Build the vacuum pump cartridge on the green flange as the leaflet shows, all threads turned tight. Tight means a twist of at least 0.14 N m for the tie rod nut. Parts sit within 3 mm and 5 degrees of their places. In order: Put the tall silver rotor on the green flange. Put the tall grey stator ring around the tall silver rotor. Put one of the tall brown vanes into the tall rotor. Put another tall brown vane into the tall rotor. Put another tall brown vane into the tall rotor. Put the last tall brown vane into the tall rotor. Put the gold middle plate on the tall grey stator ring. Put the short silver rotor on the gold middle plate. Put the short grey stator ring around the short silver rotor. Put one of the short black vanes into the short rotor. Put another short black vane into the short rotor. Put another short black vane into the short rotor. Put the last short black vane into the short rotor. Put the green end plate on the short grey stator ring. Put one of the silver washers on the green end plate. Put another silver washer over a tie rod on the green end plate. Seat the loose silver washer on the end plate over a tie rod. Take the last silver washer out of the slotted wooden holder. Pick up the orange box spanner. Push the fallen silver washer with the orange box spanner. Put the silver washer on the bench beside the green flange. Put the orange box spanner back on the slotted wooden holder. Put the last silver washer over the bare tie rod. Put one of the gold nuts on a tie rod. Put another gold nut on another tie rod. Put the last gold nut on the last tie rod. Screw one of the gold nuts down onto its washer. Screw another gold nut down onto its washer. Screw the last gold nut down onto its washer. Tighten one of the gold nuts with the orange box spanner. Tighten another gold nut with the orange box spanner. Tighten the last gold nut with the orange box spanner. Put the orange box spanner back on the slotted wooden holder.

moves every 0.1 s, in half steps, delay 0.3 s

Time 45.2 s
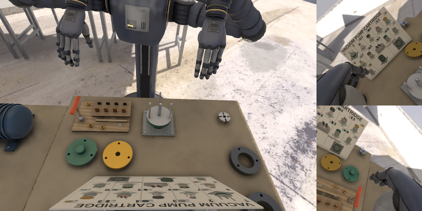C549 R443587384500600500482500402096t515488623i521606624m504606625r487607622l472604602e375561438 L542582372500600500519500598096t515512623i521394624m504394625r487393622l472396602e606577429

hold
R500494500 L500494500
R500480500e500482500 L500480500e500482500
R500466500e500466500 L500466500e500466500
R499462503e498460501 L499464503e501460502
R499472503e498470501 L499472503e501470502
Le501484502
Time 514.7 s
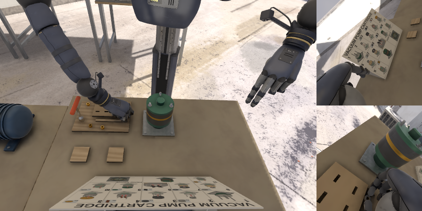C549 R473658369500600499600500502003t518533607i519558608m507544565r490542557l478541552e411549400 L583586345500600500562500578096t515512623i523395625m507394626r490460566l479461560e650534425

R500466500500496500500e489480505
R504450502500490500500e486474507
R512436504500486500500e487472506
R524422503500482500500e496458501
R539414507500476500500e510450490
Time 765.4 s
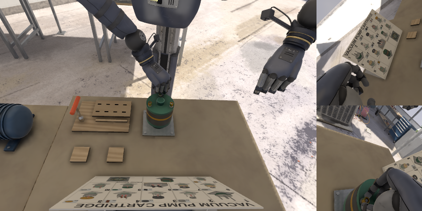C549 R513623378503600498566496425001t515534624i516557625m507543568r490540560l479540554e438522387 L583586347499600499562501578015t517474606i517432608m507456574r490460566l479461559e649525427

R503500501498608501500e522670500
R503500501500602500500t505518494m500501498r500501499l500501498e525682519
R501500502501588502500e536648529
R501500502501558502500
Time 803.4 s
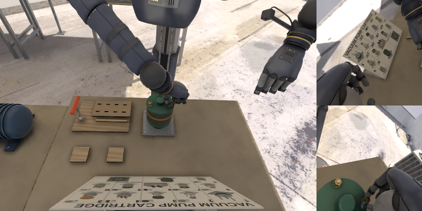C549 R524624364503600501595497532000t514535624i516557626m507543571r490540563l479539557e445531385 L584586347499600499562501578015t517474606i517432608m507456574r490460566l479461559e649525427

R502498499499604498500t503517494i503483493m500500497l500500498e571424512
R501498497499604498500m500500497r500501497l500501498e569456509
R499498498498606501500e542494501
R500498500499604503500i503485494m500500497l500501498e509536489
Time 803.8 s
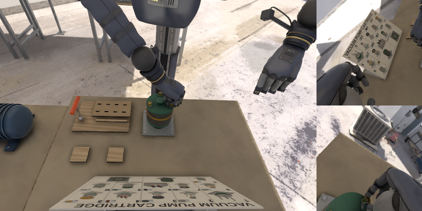C549 R524624364504600500594496465001t514534624i516556625m507543568r490540560l479539554e453514387 L584586346499600500562501578015t517474606i517432608m507456574r490460566l479461559e649525426

R500500500499602503500t504519493m500501498r499501499e488580479
R500500500501604502500e490612478
R503500501501604502500e499636484
R503500501500602500500t504518494m500501499r500501499l500501499e515656497
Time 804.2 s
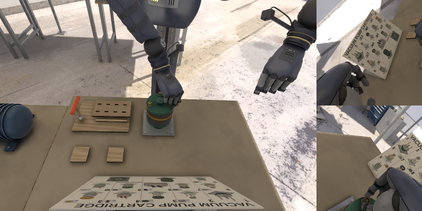C549 R524624364502600497532496405001t514534624i517556625m507544564r490541557l479541552e456521385 L584586347499600499562501578015t517474606i517432608m507456574r490460566l479461559e649525427

R503498501500594500500e524646510
R503500501501580502500e532622519
R501500502501550502500
Re512526507
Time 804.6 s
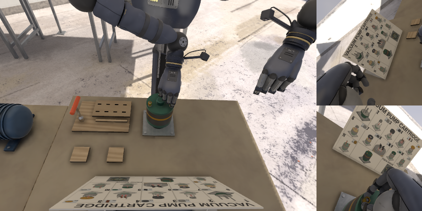C549 R524624364500600497465497406001t514534624i517557626m507545563r490542557l478541551e458551384 L584586346499600499562501578015t517474606i517432608m507456574r490460566l479461559e649525427

hold
R501500502
Rt504514495i501486495r500501500
Rt501506498i500494498e499508503
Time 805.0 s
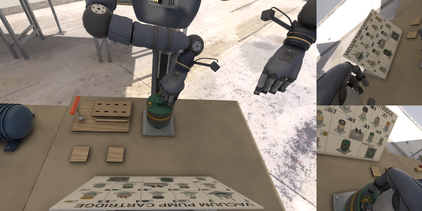C549 R523624364498600498439497421001t515535624i517557626m507545563r490542556l478542551e461561386 L584586346499600500562501578015t517474606i517432608m507456574r490460566l479461559e649525427

R501500502500496500500t500499500i500501500r500499500
R501500502500480500500t500498500i501501500r500499500e482518505
R501500502500462500500t500497500i501502500e462528509
R498500501500436500500t500496500i500503499e434538516
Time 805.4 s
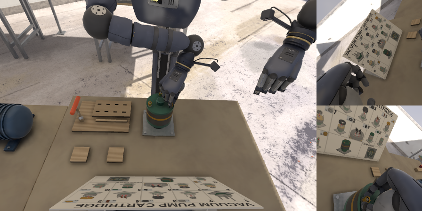C549 R524624364498600498440497420003t515534624i517559626m507545563r490542556l478542551e461562386 L584586346499600500562501578015t517474606i517432608m507456574r490460566l479461559e649525427

R497500499499410498500t500498500e409524519
R497500499499396498500
R497500499500392500500i499502500m500499503r500499502l500499501
R499500498500392500500i499501500m500499506r500497503l500499503e415444507
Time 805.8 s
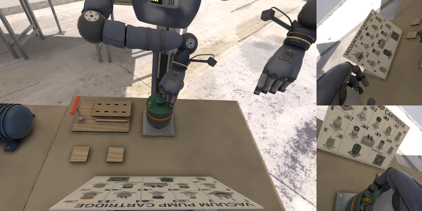C549 R524624364499600498473497404008t515531624i517562626m507545563r490542556l478542551e448568389 L584586346499600500562501578015t517474606i517432608m507456574r490460566l479461559e649525427

R500500500502394499500r500499506l501498506
R498498501502406499500i499500500m499501504e457428500
R497498499502420499500m499501504r500500503l500500502
R497500499502428499500m500500502r500500502l500500502
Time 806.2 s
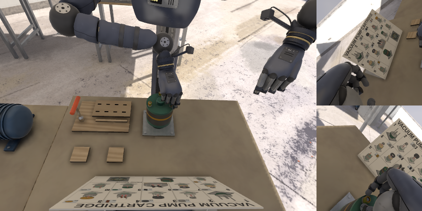C549 R524624364501600497552497414008t515531624i516564625m507544567r490540559l478541553e430557391 L584586347499600499562501578015t517474606i517432608m507456574r490460566l479461559e649525427

R499498498502440496500m500500502r500500502
R498496494501454497500m500500502r500500502e522446490 Le500502500
R500498493500460500500r500500502l500500502e508502497
R501500497500460500500m500500502e487550506
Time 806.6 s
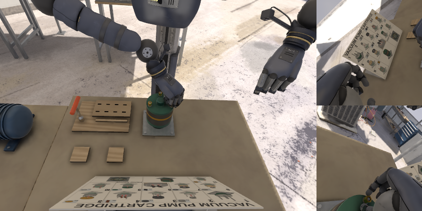C549 R523624365503600499593497463009t515531624i515564625m506545571r490540564l478540557e430540388 L584586347499600499562501578015t517474606i517432608m507456574r490460566l479461559e649525427

R498500501500458500500e483572511
R496500501500448500500m500499501e495590513
R498500501500430500500m500499501e518600512
R500502500500418500500e546580503
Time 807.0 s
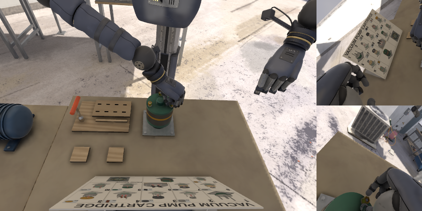C549 R524624364503600500599497489009t515531624i515564625m506545573r490540566l478540559e429547389 L584586347499600500562501578015t517474606i517432608m507456574r490460566l479461559e649525427

R500500500500406500500
R500500500500400500500
R501500502500408500500
R501500502498424501500
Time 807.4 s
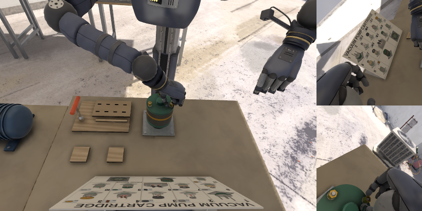C549 R523624364503600502591497542008t515531624i515564625m506544574r490540566l478540559e438563390 L584586347499600499562501578015t517474606i517432608m507456574r490460566l479461559e649525427

R498500501498454501500
hold
hold
hold
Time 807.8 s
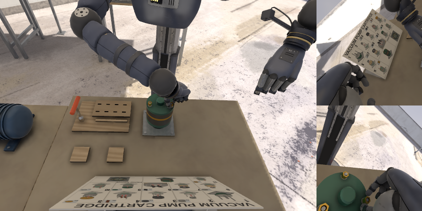C549 R524624364502600503549496587008t515531624i515564625m506544574r490540566l478540559e454563387 L584586346499600499562501578015t517474606i517432608m507456574r490460566l479461559e649525427

hold
hold
R502498499t500504500i500495500
R500496500498504501500
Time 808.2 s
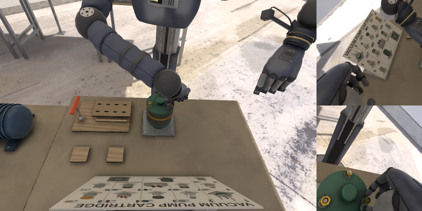C549 R523624364502600503547496588008t515531624i515564625m506544574r490540566l478540559e455563387 L584586347499600499562501578015t517474606i517432608m507456574r490460566l479461559e649525427

Ri500495500
R498498501500508500500t500499500i501495500e492494498
R500500500502524499500t501502499i501496499e474494501
R499500498500544500500t501510497i501491496m500500498r500501498l501500499
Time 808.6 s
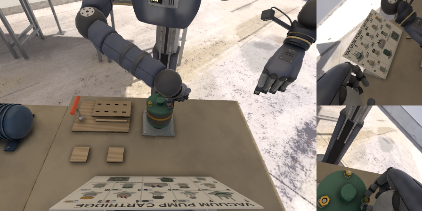C549 R523624364501600502548497587003t515533624i516560626m506544574r490540566l478540559e454562387 L584586347499600500562501578015t517474606i517432608m507456574r490460566l479461559e649525427

R497500499500570500500t501516495i502485494m500500497r500500497l501500497
R497500499500592500500t502516495i503484494m500500497r500500497
R497500499499596498500i503484494m500500497r500500497l501500498
R500500500499590498500m500500497r500500497l500500498e428470515
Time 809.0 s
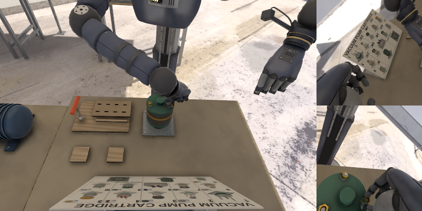C549 R524624364501600502574497567001t515535624i516558625m506544572r490540564l479540558e444563388 L584586347499600500562501578015t517474606i517432608m507456574r490460566l479461559e649526427

R500500500500580500500m500500497r500500497l500500498
R499500498500570500500m500500497r500500497l500500498
R498500501499564498500m500500497r500501497l500501498e473476506
R499500503499564498500e477520516
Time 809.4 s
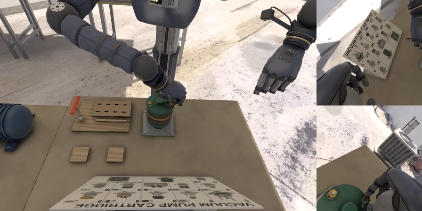C549 R523624364502600501599498513000t514536624i517558625m506544569r490540561l479540555e429558391 L584586347499600499562501578015t517474606i517432608m507456574r490460566l479461559e649525427

R498500501500568500500m500500497l500501498e486556522
R500500500500574500500m500500497r499501498l500501498
R500502500500582500500
R500500500500594500500
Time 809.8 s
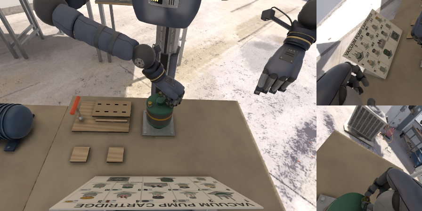C549 R524624364503600499593497464000t514536624i517558625m506544566r490541558l479541553e424561394 L584586346499600500562501578015t517474606i517432608m507456574r490460566l479461559e649526427

R502500499500604500500t504514495m500501499r500502499
R502500499498608501500e584558499
R503500501499608503500
R503500501499608503500
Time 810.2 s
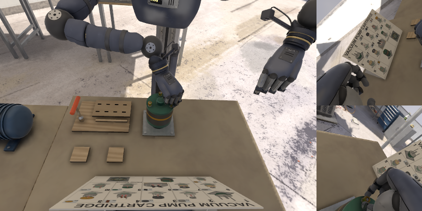C549 R524624364502600498552497415000t514535624i517558625m507544563r490542556l478542551e431575397 L584586347499600499562501578015t517474606i517432608m507456574r490460566l479461559e649526427

R501500502501602502500e604534504
R502500503501588502500e588500491
R502500503501566502500e561450466
R501500502501536502500e532448469
